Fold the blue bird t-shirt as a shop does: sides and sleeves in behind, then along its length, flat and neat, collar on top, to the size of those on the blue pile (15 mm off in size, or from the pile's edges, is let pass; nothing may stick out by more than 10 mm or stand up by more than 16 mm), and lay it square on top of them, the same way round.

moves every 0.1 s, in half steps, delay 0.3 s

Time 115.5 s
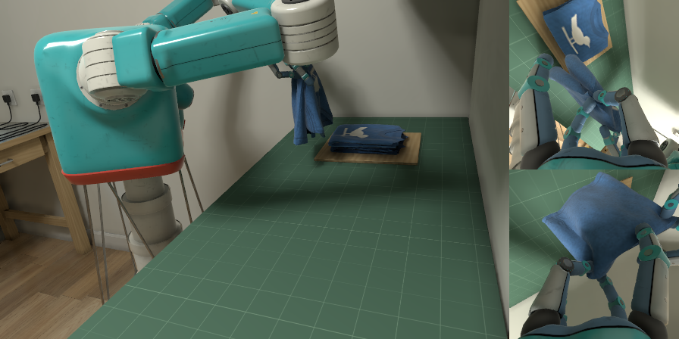C521 R524532485557581517581442504001t500493618i575500621m500507619r424500621e518503409 L531532516541581458589455502000t500508620i575500621m500495618r424500622e475474601

L496496501 B498473480
B498472492
hold
hold
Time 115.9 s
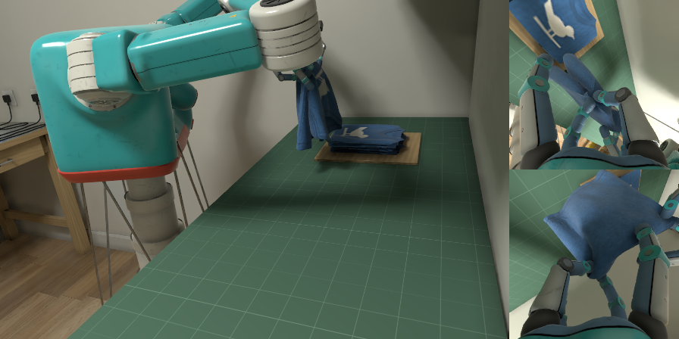C521 R524532475558581511581442495001t500493618i575500621m500507619r424500621e510503401 L535532505537581454589455492000t500508620i575500621m500495618r424500622e488474595

hold
R498498502
hold
L498498502
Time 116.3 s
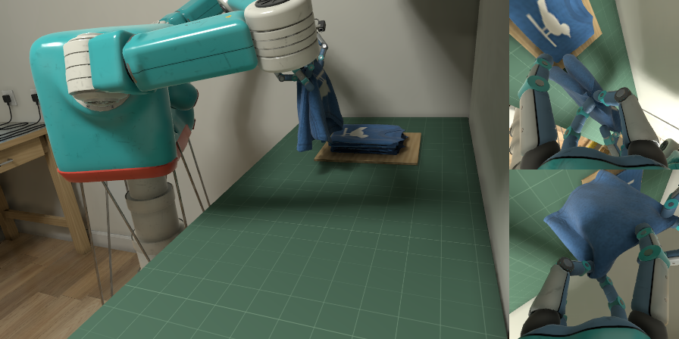C521 R524532474558581510581442494001t500493618i575500621m500507619r424500621e510503400 L535532504536581453589455491000t500508620i575500621m500495618r424500622e489474595

hold
R498496500500498500500
hold
R498498500500500500500 B500500500
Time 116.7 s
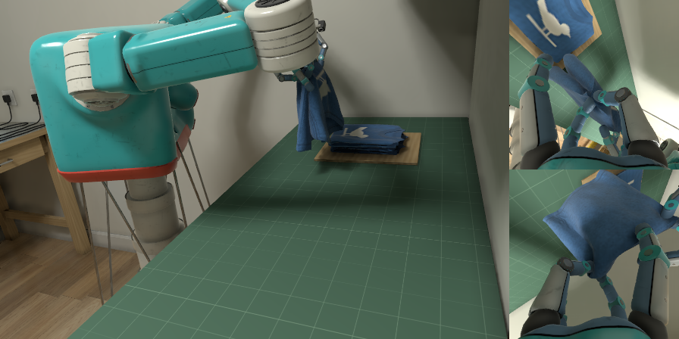C521 R524532474558581510581442494001t500493618i575500621m500507619r424500621e510503400 L535532504536581453589455491000t500508620i575500621m500495618r424500622e489474595

hold
hold
R495496497 L497496497
L495494497
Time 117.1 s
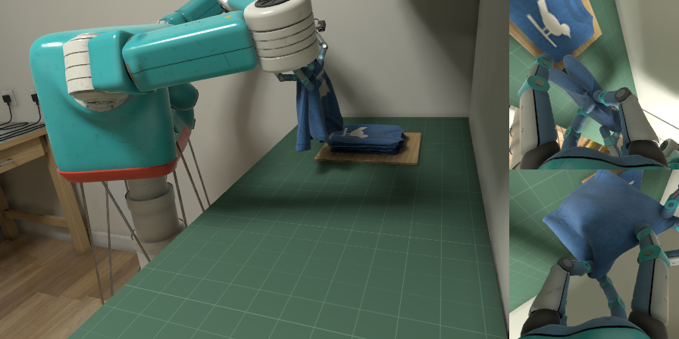C521 R525532475558581511581442495001t500493618i575500621m500507619r424500621e511503400 L536532505536581453589455492000t500508620i575500621m500495618r424500622e489474595

hold
hold
hold
R495496503 L495496503
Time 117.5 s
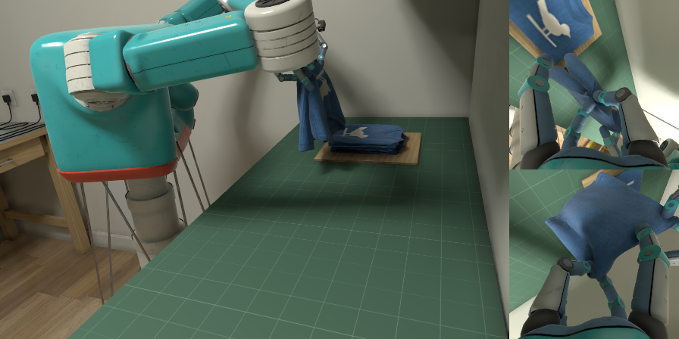C521 R524532474558581510581442495001t500493618i575500621m500507619r424500621e510503400 L535532504536581453589455491000t500508620i575500621m500495618r424500622e489474595

R497496503
hold
hold
hold
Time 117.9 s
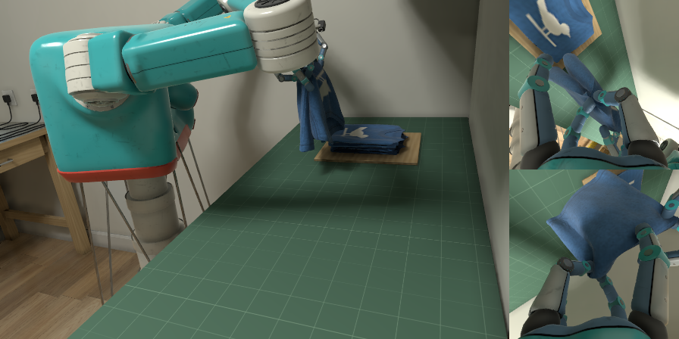C521 R524532474558581510581442495001t500493618i575500621m500507619r424500621e510503400 L535532504536581453589455491000t500508620i575500621m500495618r424500622e489474595

hold
L498498500
hold
hold
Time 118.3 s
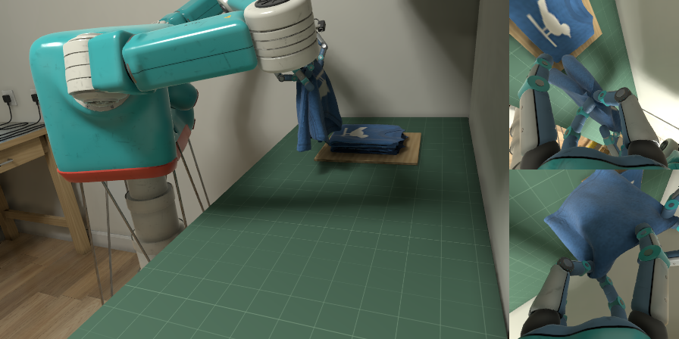C521 R524532474558581510581442495001t500493618i575500621m500507619r424500621e510503400 L535532504536581453589455491000t500508620i575500621m500495618r424500622e489474595

hold
hold
hold
hold
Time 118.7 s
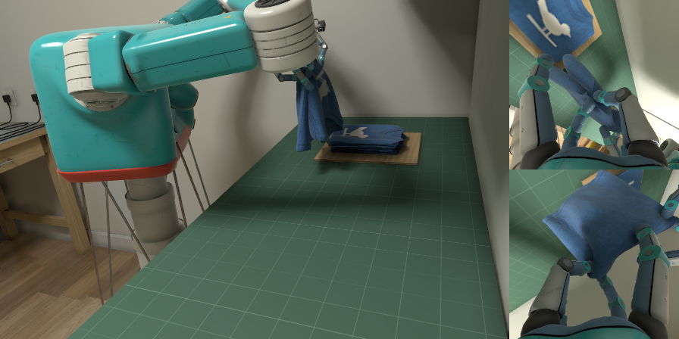C521 R524532474558581510581442495001t500493618i575500621m500507619r424500621e510503400 L535532504536581453589455491000t500508620i575500621m500495618r424500622e489474595

hold
hold
hold
hold
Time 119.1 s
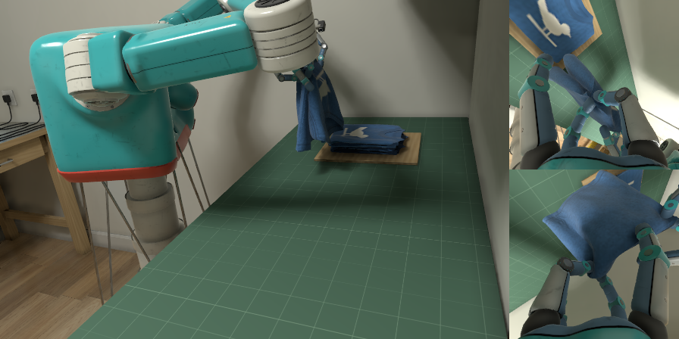C521 R524532474558581510581442495001t500493618i575500621m500507619r424500621e510503400 L535532504536581453589455491000t500508620i575500621m500495618r424500622e489474595

hold
hold
hold
hold
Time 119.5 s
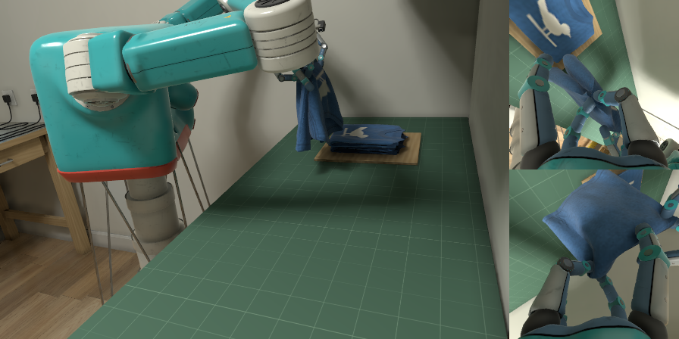C521 R524532474558581510581442495001t500493618i575500621m500507619r424500621e510503400 L535532504536581453589455491000t500508620i575500621m500495618r424500622e489474595

hold
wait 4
R507496506500498498500e500496502 L507492506498498500500
R516496510499496496500e497482503 L515488514498496498500
R521494515499498496500e499474504 L521488517499498496500e495500505
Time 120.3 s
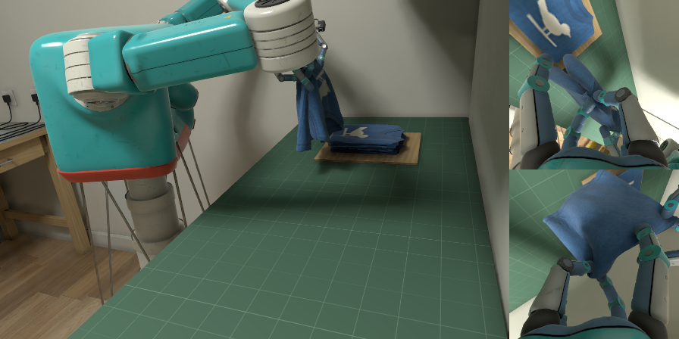C521 R524532474558581510581442495001t500493618i575500621m500507619r424500621e510503400 L535532504536581453589455491000t500508620i575500621m500495618r424500622e489474595

R523492516499500496500e500482510 L525492518e498508510
R527492516499500496500e502494517 L527492518498500498500
R530492519499500496500e503494515 L529492519497500495500
R530492519499502496500e503494515 L530490519497502493500
